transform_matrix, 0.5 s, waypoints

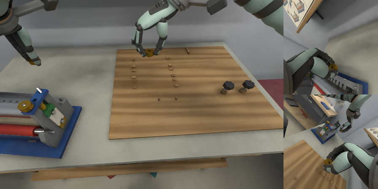R 532 -19 206, 0 0 -100, -6 100 0, 19, tips 12 22 104, 17 53 105, 3 54 105. L 502 265 207, 0 0 -100, -66 -75 0, 18, tips 13 -24 104, 18 -55 105, 3 -55 105. Base. Head 0 34. Camera 234 0 401, 62 0 -78, 0 -100 0
right matrix: -0.998 -0.056 0.000 0.532 -0.056 0.998 0.001 -0.019 0.000 0.001 -1.000 0.206; gripper: 0.019; thumb: 0.012 0.022 0.104; index: 0.017 0.053 0.105; middle: 0.003 0.054 0.105
left matrix: 0.752 -0.660 0.001 0.502 -0.660 -0.752 0.000 0.265 0.001 0.000 -1.000 0.207; gripper: 0.018; thumb: 0.013 -0.024 0.104; index: 0.018 -0.055 0.105; middle: 0.003 -0.055 0.105
base: 0.000 0.000 0.000
head: 0.000 0.601

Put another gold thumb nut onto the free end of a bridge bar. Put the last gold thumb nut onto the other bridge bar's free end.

right matrix: -0.998 -0.056 0.000 0.531 -0.056 0.998 0.000 -0.018 0.000 0.000 -1.000 0.206; gripper: 0.003; thumb: 0.013 0.027 0.103; index: 0.017 0.049 0.105; middle: 0.003 0.053 0.104
left matrix: 0.752 -0.660 0.001 0.501 -0.660 -0.752 0.000 0.266 0.001 -0.001 -1.000 0.207; gripper: 0.003; thumb: 0.013 -0.033 0.102; index: 0.018 -0.050 0.104; middle: 0.004 -0.052 0.104
base: -0.095 0.098 0.144
